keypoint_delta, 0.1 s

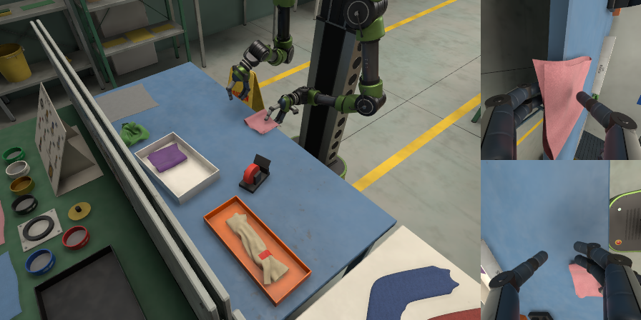R -46 840 1239, -23 96 -14, 82 27 50, 39, tips 0 -29 145, 12 28 146, -12 28 146. L 114 943 1170, -69 51 -52, -40 -86 -31, 48, tips 0 32 145, 12 -33 146, -12 -32 146. Base. Camera 944, -2 72 69, 100 3 0

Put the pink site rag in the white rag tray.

R500500500504502502497499498t500500500i500500500m500500500 L502498501501505501497496498t500497501i500503501m500503500 B500500500
